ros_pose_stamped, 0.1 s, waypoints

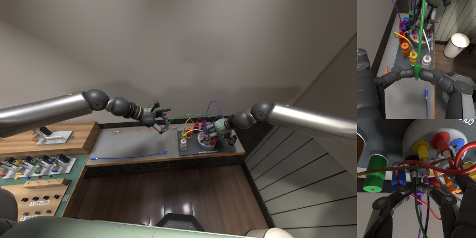R 598 -151 950, 41 35 -84, -56 82 7, 2, tips 0 -12 146, 23 58 147, 0 8 145, -23 41 147. L 527 91 1055, 21 -75 -63, -97 -22 -6, 4, tips 0 12 128, 23 -89 140, 0 -9 130, -23 -89 140. Base. Camera 135 7 1512, 69 6 -72, 8 -100 0
right_pose: {position: {x: 0.5984, y: -0.1508, z: 0.9503}, orientation: {x: -0.274, y: 0.920, z: 0.115, w: 0.257}}
right_gripper: {position: 0.0023}
right_thumb: {thumb_x: 0.0000, thumb_y: -0.0124, thumb_z: 0.1461}
right_index: {index_x: 0.0230, index_y: 0.0578, index_z: 0.1468}
right_middle: {middle_x: 0.0000, middle_y: 0.0075, middle_z: 0.1455}
right_ring: {ring_x: -0.0230, ring_y: 0.0410, ring_z: 0.1471}
left_pose: {position: {x: 0.5275, y: 0.0912, z: 1.0550}, orientation: {x: 0.697, y: -0.572, z: 0.354, w: 0.248}}
left_gripper: {position: 0.0037}
left_thumb: {thumb_x: 0.0000, thumb_y: 0.0125, thumb_z: 0.1280}
left_index: {index_x: 0.0230, index_y: -0.0887, index_z: 0.1402}
left_middle: {middle_x: 0.0000, middle_y: -0.0089, middle_z: 0.1299}
left_ring: {ring_x: -0.0230, ring_y: -0.0888, ring_z: 0.1402}
base: {forward: 0.0000, left: 0.0000, turn_left: 0.000}

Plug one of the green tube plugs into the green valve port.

right_pose: {position: {x: 0.5971, y: -0.1503, z: 0.9469}, orientation: {x: -0.274, y: 0.920, z: 0.114, w: 0.256}}
right_gripper: {position: 0.0000}
right_thumb: {thumb_x: 0.0000, thumb_y: -0.0051, thumb_z: 0.1440}
right_index: {index_x: 0.0230, index_y: 0.0569, index_z: 0.1468}
right_middle: {middle_x: 0.0000, middle_y: -0.0068, middle_z: 0.1388}
right_ring: {ring_x: -0.0230, ring_y: 0.0407, ring_z: 0.1471}
left_pose: {position: {x: 0.5270, y: 0.0914, z: 1.0559}, orientation: {x: 0.697, y: -0.573, z: 0.353, w: 0.246}}
left_gripper: {position: 0.0000}
left_thumb: {thumb_x: 0.0000, thumb_y: -0.0034, thumb_z: 0.1171}
left_index: {index_x: 0.0230, index_y: -0.0890, index_z: 0.1401}
left_middle: {middle_x: 0.0000, middle_y: 0.0177, middle_z: 0.1088}
left_ring: {ring_x: -0.0230, ring_y: -0.0886, ring_z: 0.1404}
base: {forward: -0.0004, left: 0.0007, turn_left: 0.000}
